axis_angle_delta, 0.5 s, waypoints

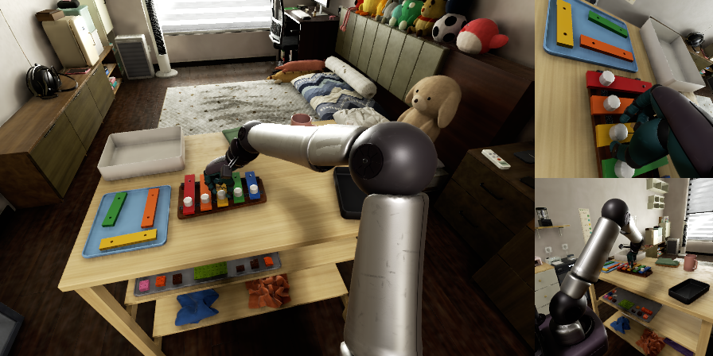R 580 261 67, -1 -2 -100, 41 91 -2, 17, tips 15 24 124, 16 69 126, 7 43 70, -10 40 61, -22 41 55. Camera 26 150 612, 75 -4 -67, -5 -100 0

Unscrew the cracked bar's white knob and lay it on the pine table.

position: 0.1 -0.1 0.1; rotation: 0.00 -0.01 -1.00 54.6; gripper: 1.8; thumb: 0.0 -0.1 0.0; index: 0.0 0.0 0.0; middle: 0.0 0.0 0.4; ring: 0.0 0.0 0.3; little: 0.0 -0.1 0.4
